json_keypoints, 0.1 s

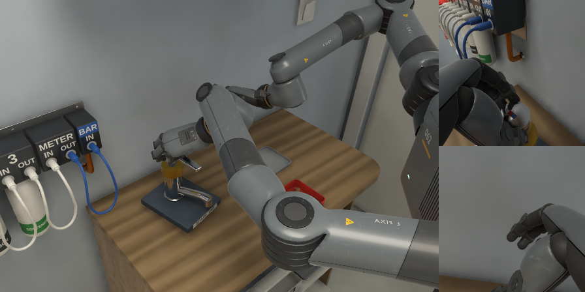R 572 -319 188, 58 21 -79, 61 -75 25, 67, tips 17 5 123, 27 88 125, 6 88 125, -16 88 121. L 665 -154 180, 31 -42 -85, -84 -54 -4, 33, tips 16 -21 123, 26 -71 124, 6 -70 125, -14 -43 56. Base. Camera 435 595 796, 11 -78 -61, -99 -16 2
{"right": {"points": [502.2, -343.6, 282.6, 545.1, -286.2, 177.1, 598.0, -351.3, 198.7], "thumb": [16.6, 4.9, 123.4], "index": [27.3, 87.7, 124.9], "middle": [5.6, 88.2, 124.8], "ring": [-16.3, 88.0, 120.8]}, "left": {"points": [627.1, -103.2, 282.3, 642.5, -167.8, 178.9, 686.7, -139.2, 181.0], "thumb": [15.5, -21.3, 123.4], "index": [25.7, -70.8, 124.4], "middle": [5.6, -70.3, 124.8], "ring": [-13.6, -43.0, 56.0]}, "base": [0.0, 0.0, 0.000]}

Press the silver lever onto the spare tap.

{"right": {"points": [502.0, -343.6, 282.6, 545.1, -286.3, 177.1, 597.7, -351.1, 198.7], "thumb": [16.6, 4.3, 123.3], "index": [27.7, 87.5, 124.9], "middle": [5.6, 88.3, 124.8], "ring": [-15.9, 88.2, 120.8]}, "left": {"points": [626.4, -103.8, 273.0, 647.9, -164.5, 170.0, 679.9, -143.8, 171.5], "thumb": [23.5, -67.4, 103.4], "index": [23.7, -47.7, 116.6], "middle": [5.6, -46.9, 114.4], "ring": [-13.4, -42.5, 56.3]}}
